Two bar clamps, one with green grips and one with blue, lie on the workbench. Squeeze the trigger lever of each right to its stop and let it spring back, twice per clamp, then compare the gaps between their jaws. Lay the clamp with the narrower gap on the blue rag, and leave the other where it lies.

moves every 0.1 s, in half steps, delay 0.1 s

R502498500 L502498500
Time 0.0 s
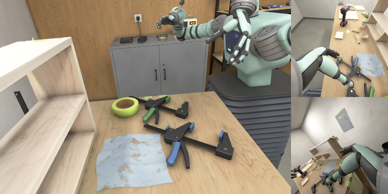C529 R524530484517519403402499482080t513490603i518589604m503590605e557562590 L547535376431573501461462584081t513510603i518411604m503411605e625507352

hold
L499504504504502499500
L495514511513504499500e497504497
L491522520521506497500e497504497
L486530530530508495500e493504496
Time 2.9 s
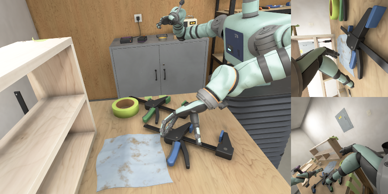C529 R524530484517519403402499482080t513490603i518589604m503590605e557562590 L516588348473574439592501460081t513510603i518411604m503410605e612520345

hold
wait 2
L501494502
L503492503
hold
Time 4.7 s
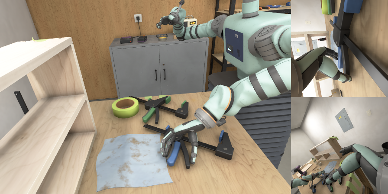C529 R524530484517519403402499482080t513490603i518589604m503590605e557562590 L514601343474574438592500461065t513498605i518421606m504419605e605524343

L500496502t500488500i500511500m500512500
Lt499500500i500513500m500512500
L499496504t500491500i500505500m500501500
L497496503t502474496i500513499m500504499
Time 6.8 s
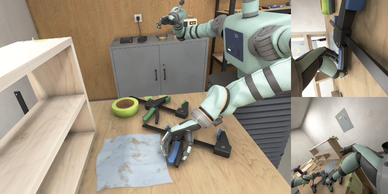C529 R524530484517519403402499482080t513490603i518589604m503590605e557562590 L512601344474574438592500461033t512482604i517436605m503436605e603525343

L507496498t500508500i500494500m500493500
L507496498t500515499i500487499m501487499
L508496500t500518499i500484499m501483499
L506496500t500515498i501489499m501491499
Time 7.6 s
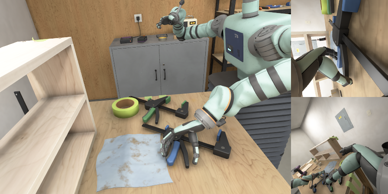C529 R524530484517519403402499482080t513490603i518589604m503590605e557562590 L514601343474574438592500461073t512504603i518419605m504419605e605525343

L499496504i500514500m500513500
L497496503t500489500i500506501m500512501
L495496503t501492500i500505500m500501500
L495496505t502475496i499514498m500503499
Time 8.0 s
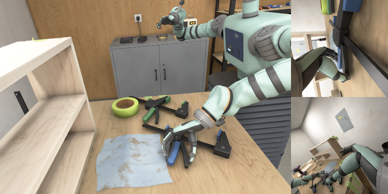C529 R524530484517519403402499482080t513490603i518589604m503590605e557562590 L514601344474574438592500461050t512493605i518430605m504431605e605525343

L497496505t504461489i499524495m500509498
L497496505t505461487i499526494m500512497
L495496505t505466485i499529491m500514497
Lt505467484i499531488m500516496
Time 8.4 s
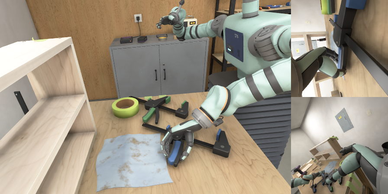C529 R524530484517519403402499482080t513490603i518589604m503590605e557562590 L512601344474574439592500461026t512476603i517438605m504437604e603525343

L497494503t506466483i500531488
Lt506465482
Lt506463481i497528489
hold
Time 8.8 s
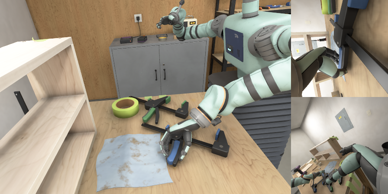C529 R524530484517519403402499482080t513490603i518589604m503590605e557562590 L511601345474574438592500461025t512478604i520441605m503440604e603526343

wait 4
L506498501t502479493i497515496m500506498
L506498500t500501500i500501500m500501500
L507496498i501499500m500499500
L509496498t500501500i501499500m500499500
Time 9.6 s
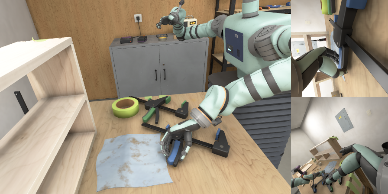C529 R524530484517519403402499482080t513490603i518589604m503590605e557562590 L512601345474574438592500461026t512479604i519440605m503439605e603526343

L509496498t500500499i501499500m500498500
L509496498t500500499i500499499m500499499
L509498498t499508500i499494500m500493500
L507498498t499514500i499487500m500486500
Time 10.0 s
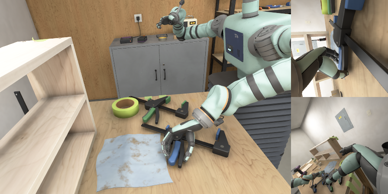C529 R524530484517519403402499482080t513490603i518589604m503590605e557562590 L513601344474574438592500461037t514484604i520435605m503435605e604525343

L506496500t499517499i498483499m500482499
L506496500t499507500i498495500m500495500
Lt500506499i499498500m500498500
L502494500t500504500i499497500m500496500
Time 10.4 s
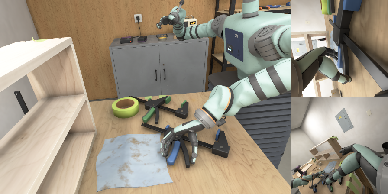C529 R524530484517519403402499482080t513490603i518589604m503590605e557562590 L514601343474574438592500461068t513500604i518420605m503419605e605525343

L502474500t500503500m500495500
L503452505i500498500m500498500
L499436520500502500500m500501500
L493430537i500501500
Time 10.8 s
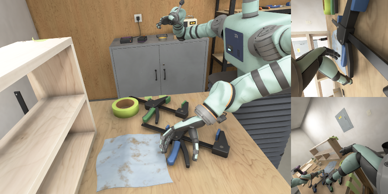C529 R524530484517519403402499482080t513490603i518589604m503590605e557562590 L514596344474574438592500461074t512504604i518418605m503417605e607523344

L484438562500504500500
L477452583
L475466593500504500500
L476480597500504500500
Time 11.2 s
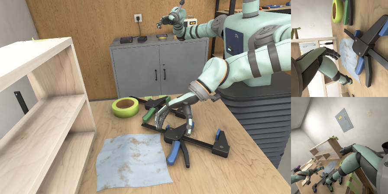C529 R524530484517519403402499482080t513490603i518589604m503590605e557562590 L511583357472574439591500459072t512503604i518419605m503418605e606522344

L475490599500504500500
L475496599500506500500e419520513
L476504595e415516520
L478510587500504502500
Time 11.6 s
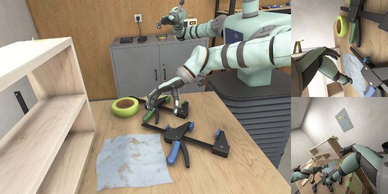C529 R524530484517519403402499482080t513490603i518589604m503590605e557562590 L504581378471574440590499455072t512503604i518419605m503418605e590526345

L481516576
L486520563502504500500
L490520547
L494518533
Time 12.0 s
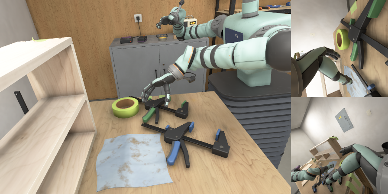C529 R524530484517519403402499482080t513490603i518589604m503590605e557562590 L500585395469574441588500453072t512503604i518419605m503418605e574531351

L497510520
L500502506
hold
hold
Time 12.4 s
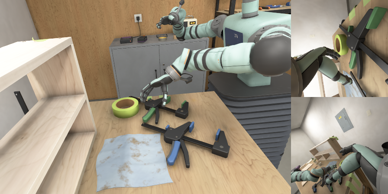C529 R524530484517519403402499482080t513490603i518589604m503590605e557562590 L498588400469575441588500453072t512503604i518419605m503418605e569534353

hold
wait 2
L502498499
hold
hold
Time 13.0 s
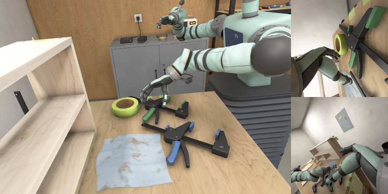C529 R524530484517519403402499482080t513490603i518589604m503590605e557562590 L498588400468575441588500453072t512503604i518419605m503418605e570534353

hold
L498508491
L494520484
L491528479
L491532479
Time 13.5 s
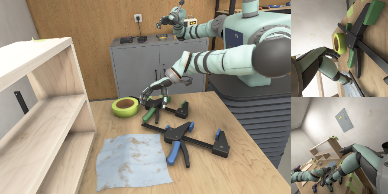C529 R524530484517519403402499482080t513490603i518589604m503590605e557562590 L497590398468575441588500453072t512503604i518419605m503418605e570535352

L495532488
L499530496
L502524500
L502516500t500495500i500503500m500503500
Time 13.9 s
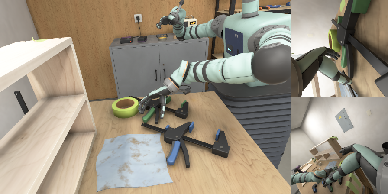C529 R524530484517519403402499482080t513490603i518589604m503590605e557562590 L496598395469575441588500453072t512503604i518419605m503418605e570539352

L502508500t500490500i500509500m500508500
L501500502t500486500i500512500m500512500
L500496502t500487500i500512500m500512500
Lt501500500i500505500m500512500
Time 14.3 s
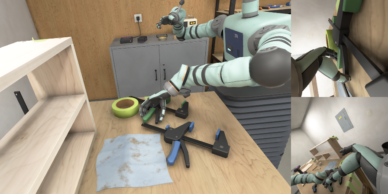C529 R524530484517519403402499482080t513490603i518589604m503590605e557562590 L496601395469575441588500453057t512495604i518427605m503425605e569541352

L500496502t501491500i500505500m500501500
L499496504t503474496i499514499m500504499
L497496505t504457488i499523495m500508497
L495496505t504459486i499526494m500512497
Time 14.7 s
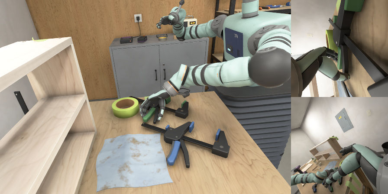C529 R524530484517519403402499482080t513490603i518589604m503590605e557562590 L495601395468575441588500453045t512489604i518432605m503431605e569541353

L497496505t505465484i499529490m500514497
L497496503t505468484i499532488m501516496
L497496503t505471487i501529490m501514497
L497496503t506466482i500530488m501514496
